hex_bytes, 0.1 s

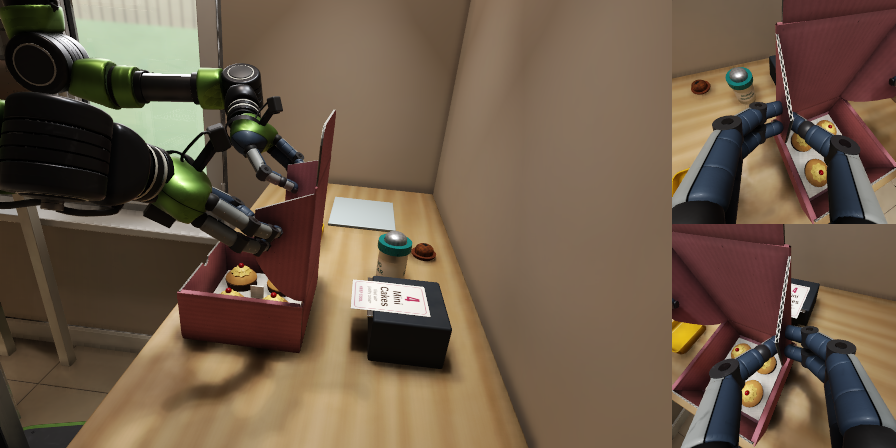R -73 226 444, 76 58 29, 36 0 -93, 0, tips 0 -9 144, 12 8 146, -12 7 144. L -53 225 638, 70 57 -43, -53 0 -85, 0, tips 0 9 143, 12 -8 146, -12 -7 144. Base. Camera 418, 3 42 91, 100 -8 0

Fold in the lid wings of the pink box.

7DA7BF8047D983E832FFF80080080080082481B8008148127E383D7FC83B82E7D4FFF80080080080080080080082A7F1800800800
